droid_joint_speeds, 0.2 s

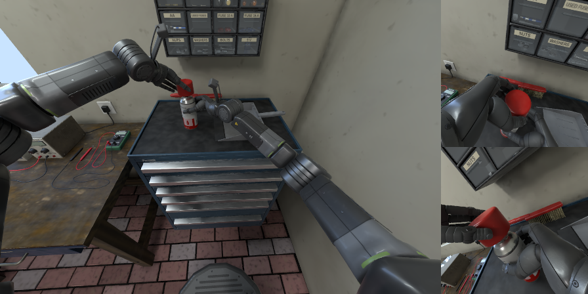R joints 69 7 -52 63 -128 33 -104, 688 106 98, 14 92 -37, 99 -15 1, 58, tips 17 11 124, 21 84 125, 4 85 125, -12 84 121, -27 80 109. L joints 106 34 -89 79 65 -53 101, 686 110 192, 36 -62 -70, -87 -50 0, 58, tips 16 -12 125, 21 -84 125, 4 -85 125, -12 -79 121, -27 -79 109. Torso joints 282. Camera 99 -4 418, 72 -4 -69, -5 -100 0

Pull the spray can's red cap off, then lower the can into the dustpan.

[0.03, 0.01, 0.01, 0.04, -0.02, 0.06, 0.05, 0.55, -0.011, -0.002, -0.003, 0.000, 0.000, 0.000, 0.000, 0.000, 0.000, 0.000, 0.000, 0.000, 0.000, 0.000, 0.000, 0.08, -0.04, 0.02, -0.07, 0.09, -0.06, -0.07, 0.55, 0.000, 0.000, 0.000, 0.000, 0.000, 0.000, 0.000, 0.000, 0.000, 0.000, 0.000, 0.000, 0.000, 0.000, 0.000, -0.002]
